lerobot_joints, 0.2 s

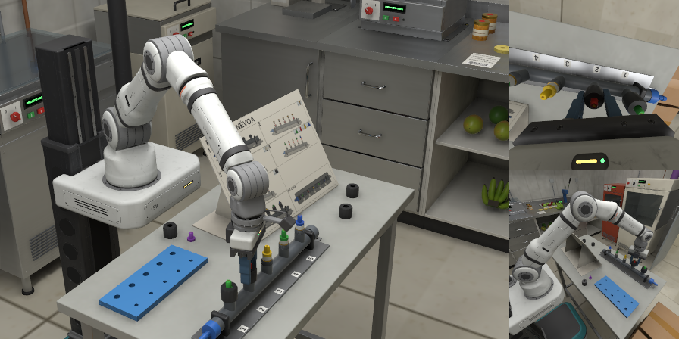R joints 26 42 80 0 59 -42, 626 -273 92, -1 1 -100, 28 -96 -1, 34. Torso joints 495. Camera 1303 -1326 987, -47 75 -46, 85 53 -1
{"j1.pos": 25.8, "j2.pos": 41.9, "j3.pos": 79.9, "j4.pos": 0.2, "j5.pos": 58.7, "j6.pos": -42.1, "grip.pos": 31, "t1.pos": 494.9}

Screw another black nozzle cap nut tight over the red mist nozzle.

{"j1.pos": 25.7, "j2.pos": 42.1, "j3.pos": 79.6, "j4.pos": -0.2, "j5.pos": 58.7, "j6.pos": -11.2, "grip.pos": 23, "t1.pos": 494.9}
